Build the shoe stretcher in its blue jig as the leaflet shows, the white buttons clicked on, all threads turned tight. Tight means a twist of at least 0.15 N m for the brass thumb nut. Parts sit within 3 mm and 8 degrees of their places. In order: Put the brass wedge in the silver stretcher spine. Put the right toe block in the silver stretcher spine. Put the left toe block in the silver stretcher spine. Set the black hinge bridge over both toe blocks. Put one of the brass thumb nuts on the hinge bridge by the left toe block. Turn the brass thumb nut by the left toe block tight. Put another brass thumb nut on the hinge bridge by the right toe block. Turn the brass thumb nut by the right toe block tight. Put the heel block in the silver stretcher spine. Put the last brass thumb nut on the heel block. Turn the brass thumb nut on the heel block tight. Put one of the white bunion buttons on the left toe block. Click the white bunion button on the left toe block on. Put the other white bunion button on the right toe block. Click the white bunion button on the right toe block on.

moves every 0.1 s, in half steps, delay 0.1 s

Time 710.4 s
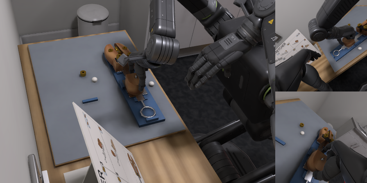C545 R511664426501600501463500593042t514508624i515583625m507545563r490543556l478542551e529593475 L557630396500600500596500529096t515512623i521394624m504394625r487393622l472396602e580604328

R500474503m500499507r500499503l501498506
R500482503t500501500m500500506r500498505
Rt500501500
R502496501r500498503l500500502
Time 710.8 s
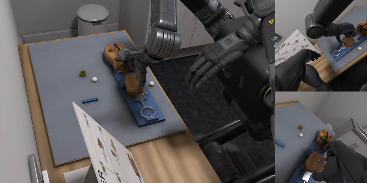C545 R511660426501600501463500593045t515506624i515587625m507544572r490541562l479540557e530592476 L557630396500600500596500529096t515512623i521394624m504394625r487393622l472396602e580604328

Rr500500502
Rr500500502l500499501
R502490501t500505500i501494500m500500501
R500476503500498500500t500510500i501488500
R489468507500488500500t499511500i500488500
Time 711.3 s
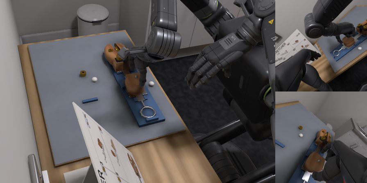C545 R511659426501600501463499593042t515507624i515585625m507544574r490540566l478539559e530591476 L557630396500600500596500529096t515512623i521394624m504394625r487393622l472396602e580604328

R472472516500470500500t500510500i500495500
R450486523499448502500t500507500i500495500
R432502532499430502500t501504499i501492499m500500499r500500499e486506571
R421514536499420502500t500499500i500498500m499500500r499500500
